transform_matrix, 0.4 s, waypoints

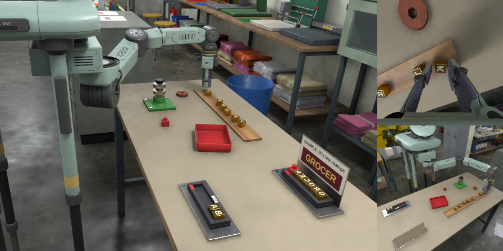R 771 357 46, 1 0 -100, 46 89 1, 37. Base. Camera 88 -1181 612, 33 84 -42, 94 -34 5
matrix: -0.888 0.459 0.006 0.771 0.459 0.888 0.003 0.357 -0.004 0.006 -1.000 0.046; gripper: 0.037
base: 0.000 0.000 0.000

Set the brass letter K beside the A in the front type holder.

matrix: -0.888 0.459 0.006 0.772 0.459 0.888 0.003 0.356 -0.004 0.005 -1.000 0.042; gripper: 0.019
